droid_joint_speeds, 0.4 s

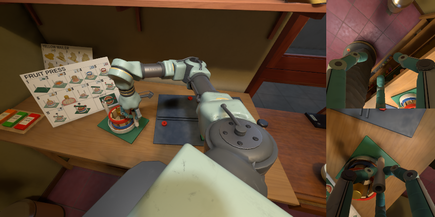R joints 78 53 -74 119 -139 125 85, 434 -260 132, 2 -3 -100, -43 90 -4, 14, tips 0 -16 146, 13 7 145, -13 7 145. L joints 97 54 -84 106 -127 125 19, 472 295 218, 0 0 -100, 98 18 0, 60, tips 0 38 147, 33 -19 147, -33 -19 146. Torso joints 367. Base. Head -49 46. Camera 79 -61 582, 45 -53 -72, -76 -65 0

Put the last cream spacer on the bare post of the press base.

[-0.15, 0.00, -0.02, -0.01, -0.07, -0.13, 0.05, 1.00, 0.000, 0.000, 0.000, 0.000, 0.000, 0.000, 0.000, 0.000, 0.000, 0.00, 0.00, 0.00, 0.00, 0.00, 0.00, 0.00, 0.58, 0.000, 0.000, 0.000, 0.000, 0.000, 0.000, 0.000, 0.000, 0.000, 0.000, 0.000, 0.000, 0.000, 0.00, 0.00]
